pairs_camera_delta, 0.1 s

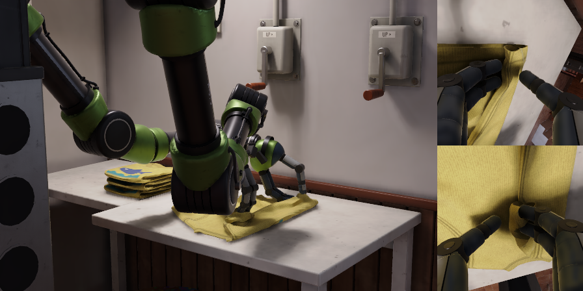R 41 137 1433, 15 99 7, 73 -6 -68, 21, tips 0 -20 146, 12 18 147, -12 18 146. L 184 115 1542, 60 79 -9, 71 -58 -41, 21, tips 0 20 145, 12 -18 147, -12 -18 146. Base. Camera 431, -1 -98 -18

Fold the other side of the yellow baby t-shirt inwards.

R: position x=-2 y=+0 z=+2 grip=+6 thumb thumb_x=+0 thumb_y=-3 thumb_z=+0 index index_x=+0 index_y=+3 index_z=+0 middle middle_x=+0 middle_y=+3 middle_z=+0 | L: position x=+1 y=-1 z=+0 grip=+7 thumb thumb_x=+0 thumb_y=+4 thumb_z=+0 index index_x=+0 index_y=-4 index_z=+0 middle middle_x=+0 middle_y=-4 middle_z=+0 | base forward=+0 left=+0 turn_left=+0.0
